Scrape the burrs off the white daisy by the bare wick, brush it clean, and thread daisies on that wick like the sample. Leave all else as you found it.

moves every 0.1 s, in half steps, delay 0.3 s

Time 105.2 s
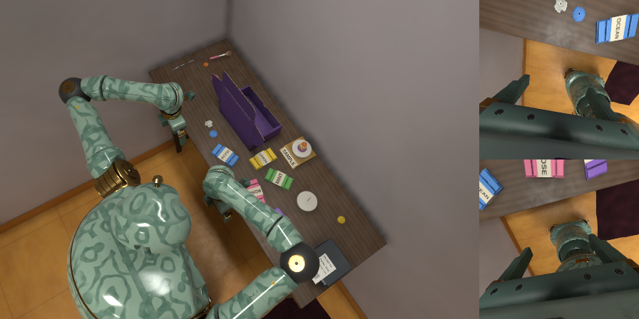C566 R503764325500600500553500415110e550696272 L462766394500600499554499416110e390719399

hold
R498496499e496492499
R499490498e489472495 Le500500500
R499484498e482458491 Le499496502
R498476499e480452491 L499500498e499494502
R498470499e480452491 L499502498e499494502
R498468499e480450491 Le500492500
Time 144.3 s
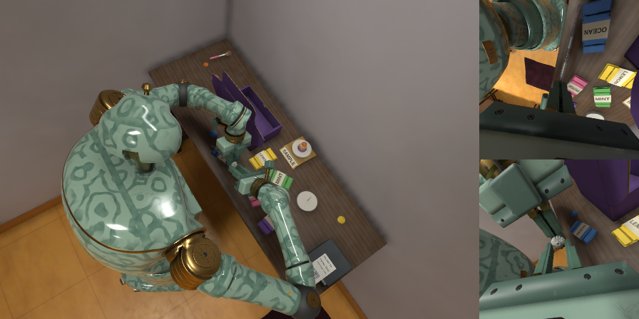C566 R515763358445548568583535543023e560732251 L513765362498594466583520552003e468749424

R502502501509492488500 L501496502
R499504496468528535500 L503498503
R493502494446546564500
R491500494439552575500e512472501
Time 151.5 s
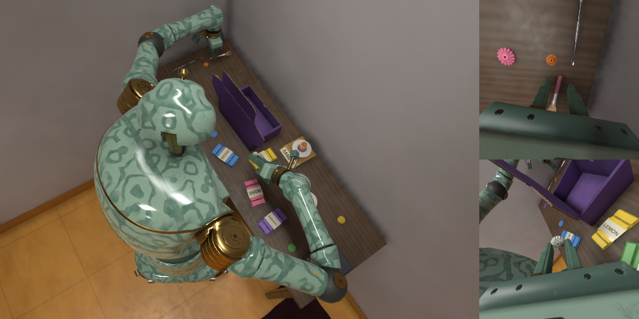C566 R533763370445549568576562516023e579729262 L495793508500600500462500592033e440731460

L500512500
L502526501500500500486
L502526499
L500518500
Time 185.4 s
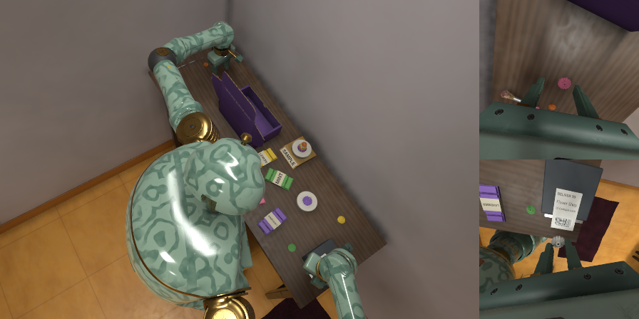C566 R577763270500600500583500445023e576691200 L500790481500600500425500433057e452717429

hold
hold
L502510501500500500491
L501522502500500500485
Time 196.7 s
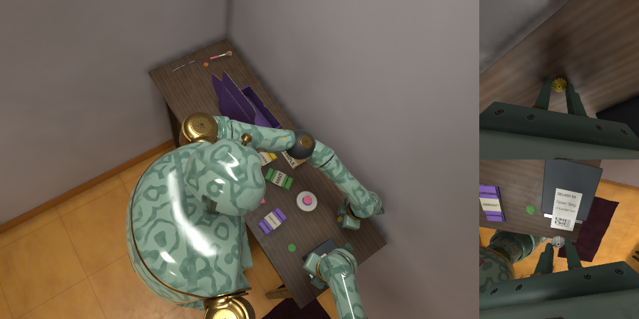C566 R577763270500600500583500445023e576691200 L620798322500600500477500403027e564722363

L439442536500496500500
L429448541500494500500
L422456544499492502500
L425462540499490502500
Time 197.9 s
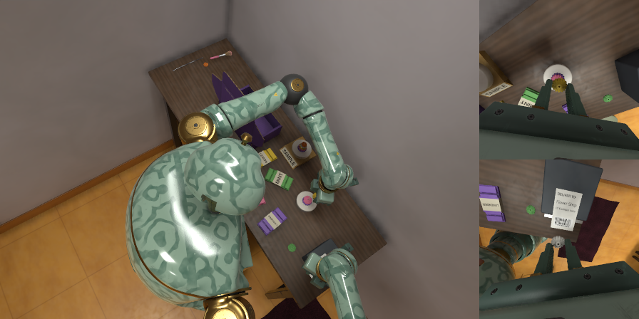C566 R577763270500600500583500445023e576691200 L591778338500600500486500401027e555699398

L472510503
L479514503
L489518501
L496524499
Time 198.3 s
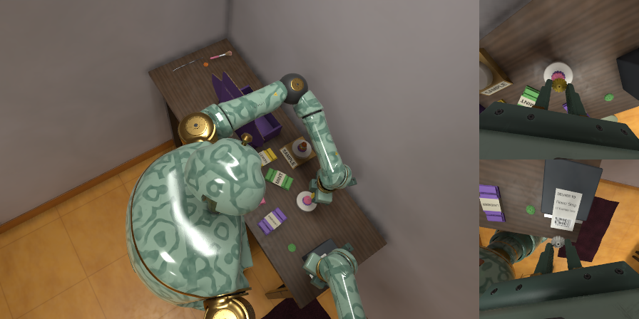C566 R577763270500600500583500445023e576691200 L588779339500600500486500401027e555700399

L500532500
L500538500
L498538499
L498522499
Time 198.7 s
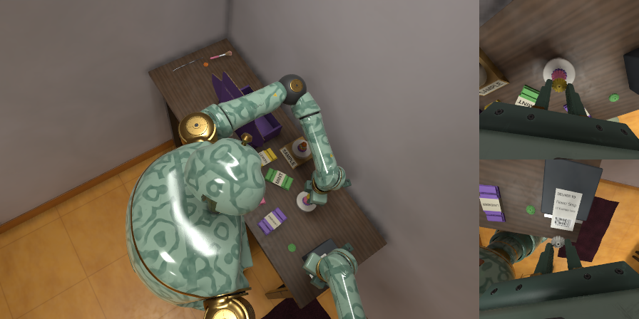C566 R577763270500600500583500445023e576691200 L587784339500600500486500401027e555703399

hold
hold
L499500502500500500512
hold
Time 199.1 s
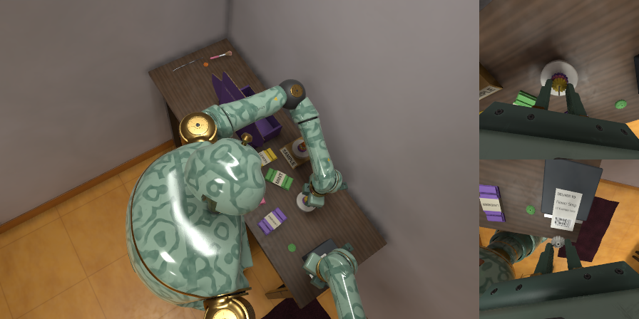C566 R577763270500600500583500445023e576691200 L586790339500600500486500401027e555707398

hold
hold
L498492499
L500466500
L500438506
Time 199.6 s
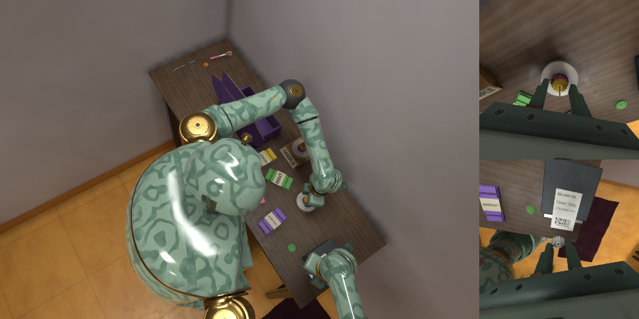C566 R577763270500600500583500445023e576691200 L586790339500600500486500401039e555707398

L496428540
L492432578
L488444602
L483456613
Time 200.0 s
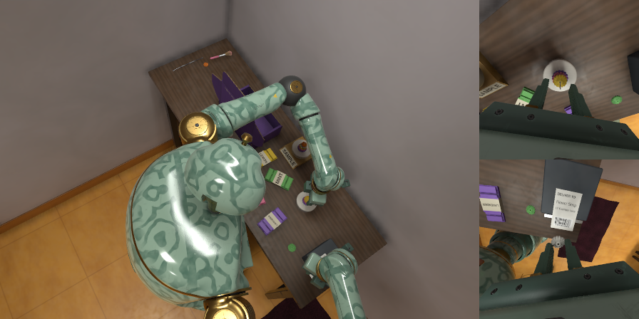C566 R577763270500600500583500445023e576691200 L587783340500600500486500401039e554702400

L477464618
L475468620
L470472620
L466476619
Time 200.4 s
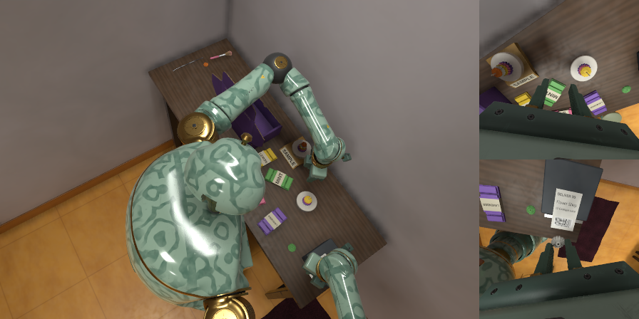C566 R577763270500600500583500445023e576691200 L584769363500600500486500401039e536695420

L463482618e407502546
L456486619
L452490618
R501500504500502500500 L449492617
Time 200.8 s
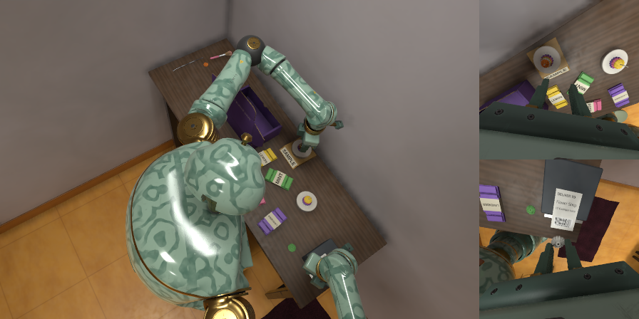C566 R577763270500600500583500445023e576691200 L577763389500600499486499401039e516695432

R505506528499512502500 L445496614502498501500
R509512554501524502500 L441502613502496501500
R514518572503538505500 L436508611501494502500
R516522581502548507500 L430510608501492502500
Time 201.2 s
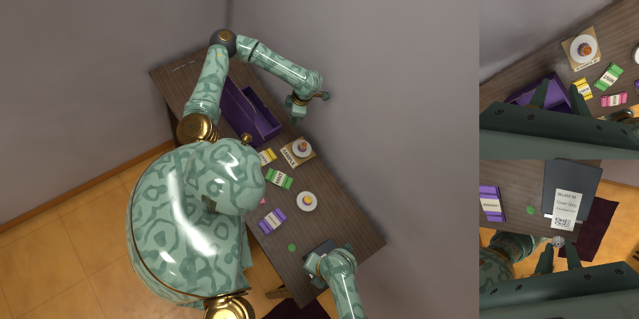C566 R577763270500600500583500444023e576691201 L569761412500600499486499401039e500699437

R517522585502554509500 L427514605502490501500
R515520585502556509500 L424518600502490501503
R515518585502556509500 L421520597501490502500
R517518583502556509500 L417524594501488502500e448524486
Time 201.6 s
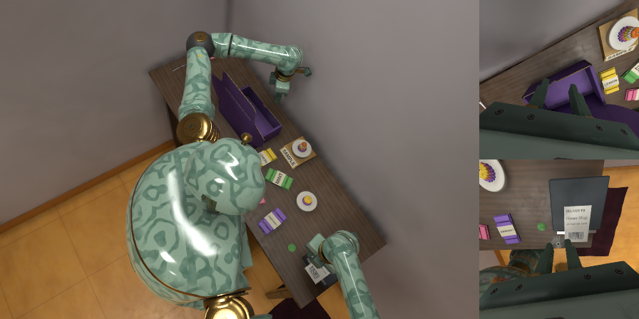C566 R581768287495600501561504421023e585691221 L554762439501600499491499400039e478706438

R517516583500556508500 L414528589502488501500e454526488
R517514585497556510500 L414530585502488501500e458524487
R516510587497556510500 L410532582502486501500e462522486
R516510587497554510500 L409536579502486501500e468518487
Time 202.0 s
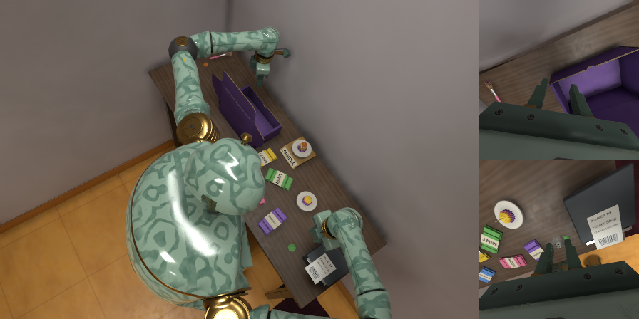C566 R585772306489599504522506403023e588693238 L536767460500600499499499400042e466711435

R514508587497550510500 L408540573502488501500e476516490
R512506580497544510500 L405542570501488502500e484518492
R507508562498530506500 L406544568502486501500
R503510542499516502500 L407548562500488500500
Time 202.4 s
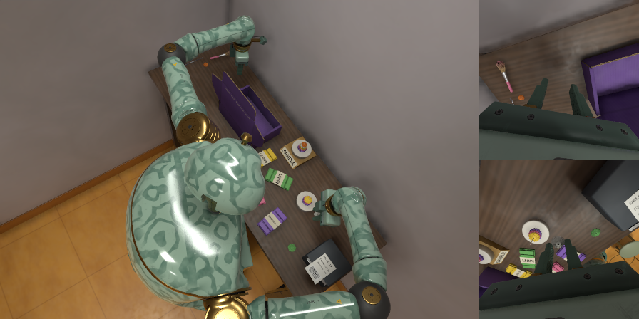C566 R588774323484598506485503401023e587695253 L519774476501600500508500400042e460714433

R501504521 L413546554502490501500
R498500506 L426542545502492501500
L446538531
L465532522
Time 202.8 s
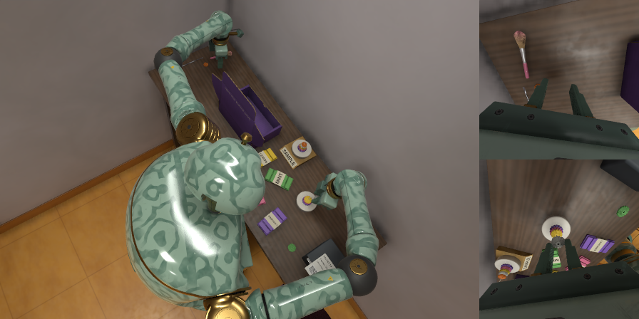C566 R590776337481598508462500408023e584699266 L499784491500600499517499401042e458717432

L484516512
hold
hold
R500500500
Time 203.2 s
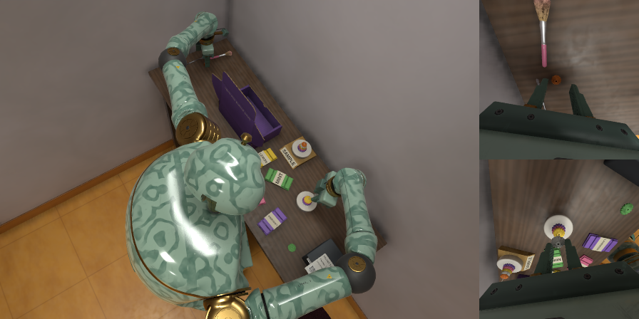C566 R590777338481598508461500408023e584699267 L486793499500600499521499402042e462719433

R500500500 L500500500
hold
hold
hold
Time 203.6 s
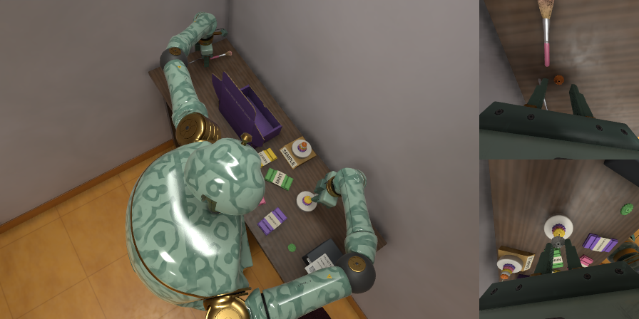C566 R590777338481598508462500408023e584699267 L486793499500600500521500402042e462719433

hold
R501498498
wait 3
L500510500500500500493
L498520499500500500487
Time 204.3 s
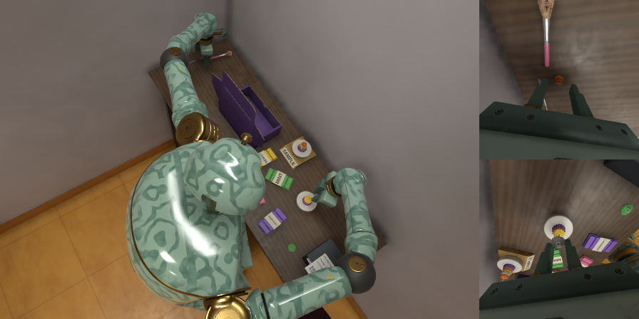C566 R590776337481598508462500408023e584699267 L486793499500600500521500402042e462719433

L498522499e505526497
L501520498e502538492
L502514499e503526495
hold
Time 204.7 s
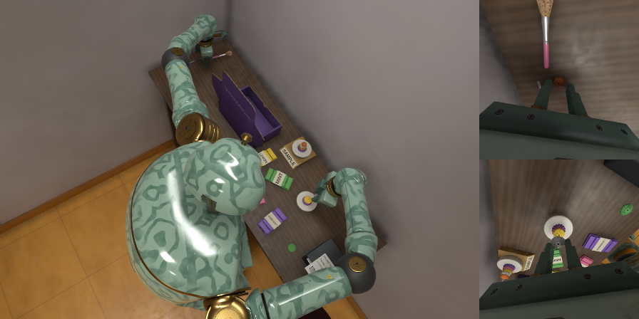C566 R590777337481598508462500408023e584699267 L486796499500600500521500402029e464719433

hold
L498498499500500500488
hold
hold
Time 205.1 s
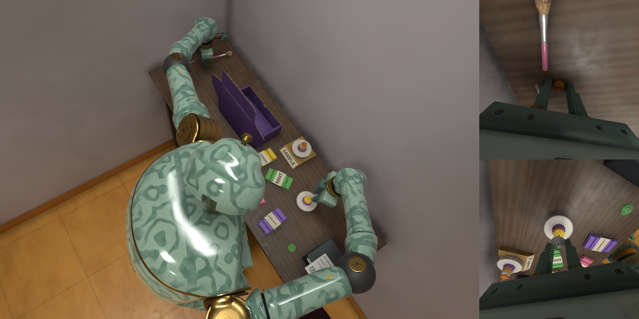C566 R590777337481598508462500408023e584699267 L486799499500600500521500402029e464724432

hold
hold
L500498500500500500497
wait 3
R486508505
R475516508
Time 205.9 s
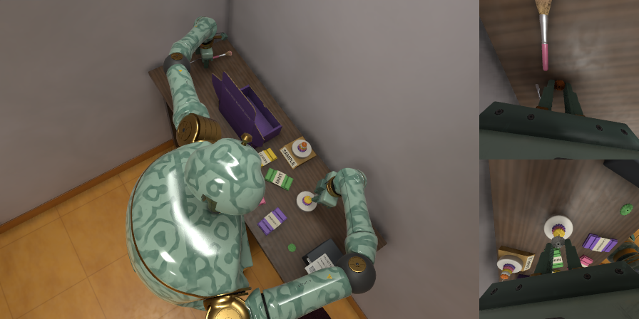C566 R590777337481598508462500408023e584699267 L486798499500600500521500402020e464724433

R480520507
R488520505
R493520502
R498522499
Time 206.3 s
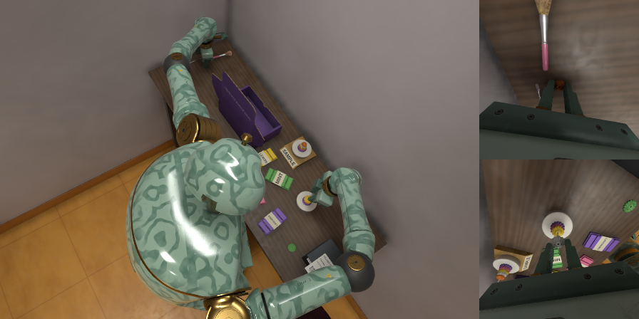C566 R586780339481598508462500408023e584700268 L486798499500600500521500402020e464724433

R500530500
R500534500
R500522500
hold
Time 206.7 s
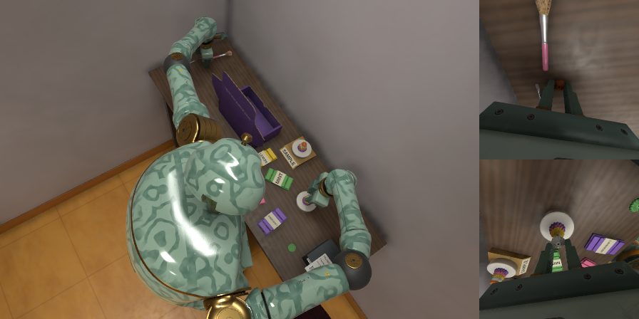C566 R586784339481598508462500408023e584703269 L486798499500600500521500402020e464724433

hold
R499500498500500500513
hold
hold
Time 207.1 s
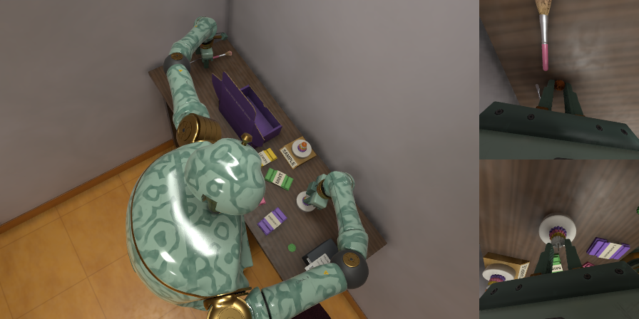C566 R586788339481598508462500408023e584706270 L486798499500600500521500402020e464724433

R500498500
L501496496
R500492500 L511474490
R498484499 L524448481
R499478498 L544430466500502500500
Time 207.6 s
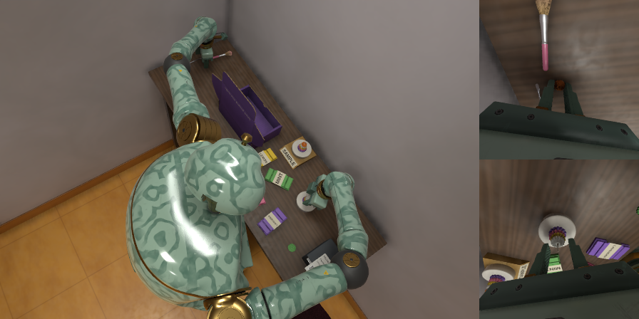C566 R586788339481598508462500408036e584706270 L486798499500600500521500402020e464724432

R501476498 L562424452500504500500e470488490
R501474498 L575428443e481492493
R499470498 L578434438500502500500e494488500
R498468491501498498500 L582440433500504500500e503486505
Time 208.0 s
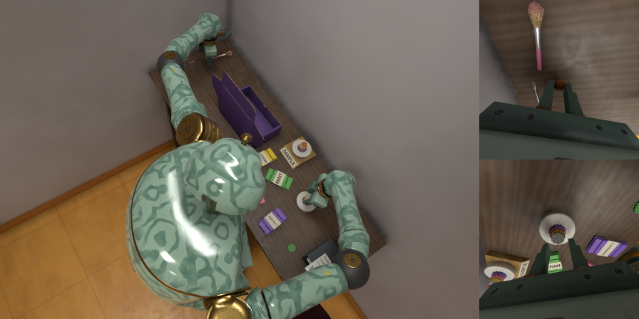C566 R586785339481598508462500408036e584703269 L494787493500600500520500402020e457721431

R496468482501496498500 L583446429498504499500
R494472476499494496500 L584454423
R494476469499494496500 L583460419498502499500
R493480465499492496500 L582466416498504499500
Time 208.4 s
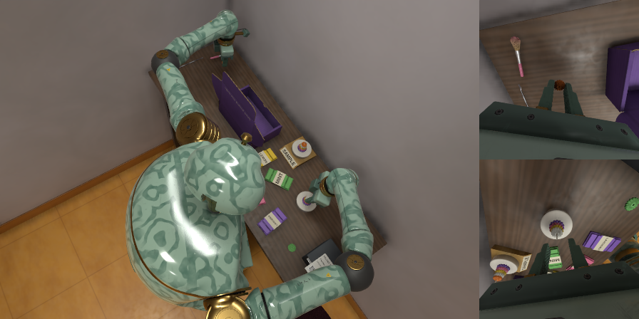C566 R586778338482598508463501407036e584698266 L511773479500600501517501402020e456718431

R493482463499492496500 L583472414498504499500e538484514
R493486463499492496500 L582478410498504499500
R493486463499492496500 L580482407
R494488461497492495500 L577488404498502499500
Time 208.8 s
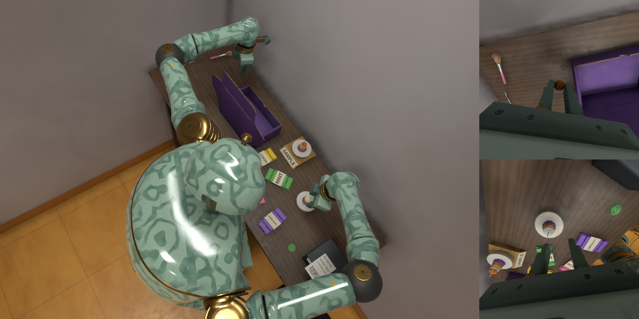C566 R584773331485599507468502405036e586693259 L529764462500600501515501401020e463713434

R492490461497492495500 L575494404498504499500
R492490461499492496500 L572498401
R492490461499492496500 L568502398499504498500
R492490461497492495500 L567506396
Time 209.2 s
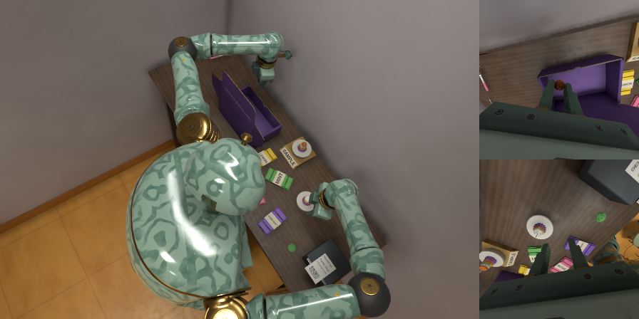C566 R583770323488599505473502404036e586688252 L546761441499600501513501401020e475707437

R491490463497492495500 L563508395498502499500e590470497
R493492463499492496500 L559510394498502499500e594468490
R492492461499492496500 L557512393499504498500e596474482
R492492461497492495500 L555516393
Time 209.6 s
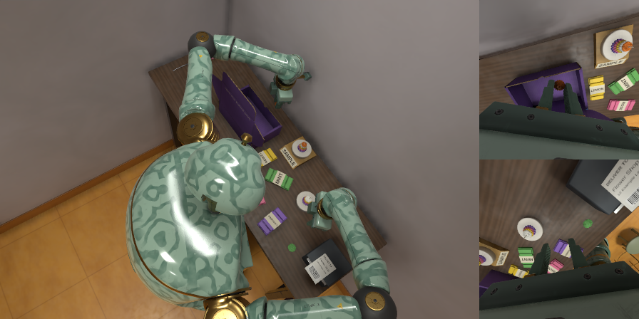C566 R581769315491600504479502402036e586686247 L559762422500600501511501401020e488703438

R495492465497494495500 L551518391500502500500
R494494469499494496500 L547520390500504500500
R493494471499494496500 L544520388499504498500
R495494474499494498500 L540520387
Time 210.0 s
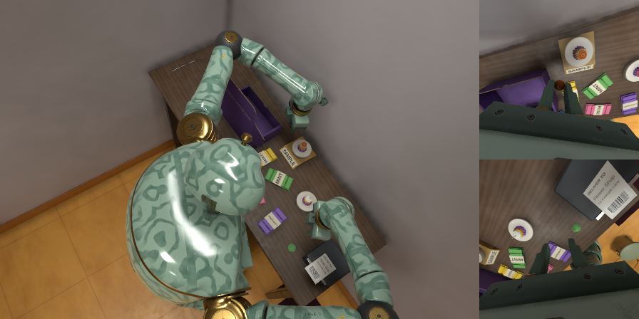C566 R579767306495600503486502401036e585682238 L573766395499600500508501400020e515697432

R494494476499494498500 L540520388499502498500
R496496476497494497500 L536522385
R495496478497496497500 L532522386498502499500
R494496482499496498500 L527520397501504498500
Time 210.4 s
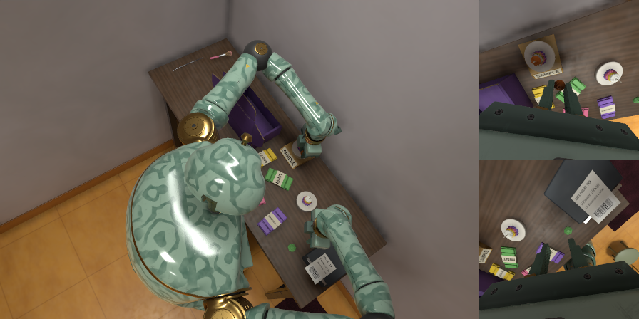C566 R578766300497600502490502401036e584680234 L581770374499600501506501400020e531696424

R498496485499496498500 L520518410e554502429
R497496487 L512516431499502498500
R496498491500498500500 L506512454
L502506478
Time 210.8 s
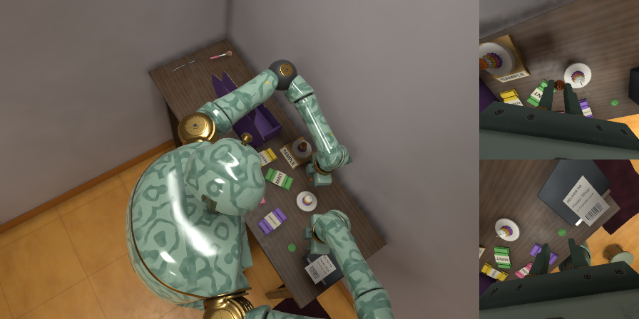C566 R577765296500600501493501400036e583679231 L588775350499600501504501400020e549698407

R498498499 L500502494
hold
L500498500500500500500
hold
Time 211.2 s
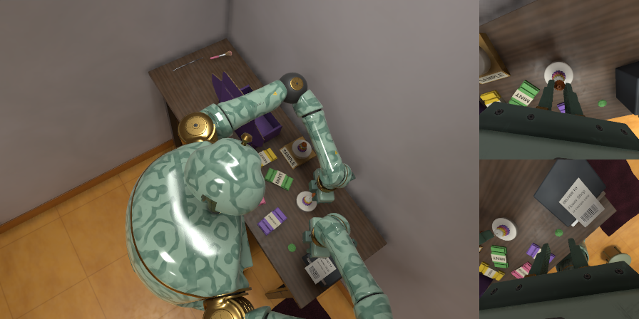C566 R577765294500600500495500400036e583679229 L589778339500600500503500400020e555699398

hold
L490506499
L480514499
L484518498
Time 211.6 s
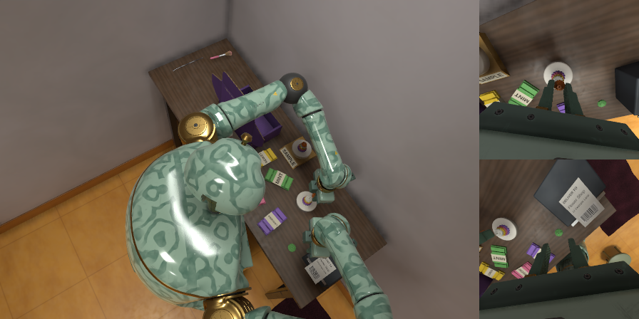C566 R577764294500600500495500400036e583679229 L589778339500600500503500400020e555699398

L492518498
L498524499
L500530500
L500520500
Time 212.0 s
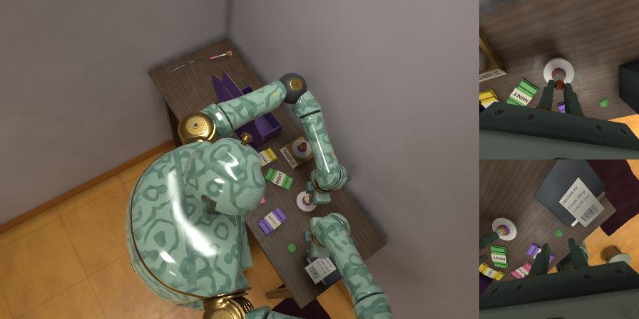C566 R577764294500600500495500400036e583679229 L587780339500600500503500400020e555700399

hold
hold
L498498499500500500512
hold
